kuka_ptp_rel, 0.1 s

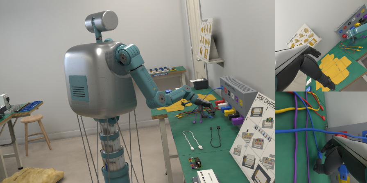R joints 17 13 -7 80 -31 -74 25, 470 -427 805, -24 -50 -83, 90 -44 0, 13, tips 17 27 107, 17 67 108, 7 44 74. L joints 45 32 -12 133 64 -98 10, 423 150 1171, 18 -18 -97, -68 69 -26, 96, tips 15 12 123, 21 -106 124, 4 -106 125. Torso joints 378. Base. Camera -1151 -1555 1424, 67 72 -20, 70 -69 -15

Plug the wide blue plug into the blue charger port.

R: PTP_REL {A1 -0.44, A2 -0.17, A3 0.42, A4 0.70, A5 0.17, A6 -0.28, A7 0.35}
R: GRIP(13.4)
L: PTP_REL {A1 -0.02, A2 0.00, A3 0.00, A4 0.08, A5 -0.01, A6 -0.02, A7 0.05}
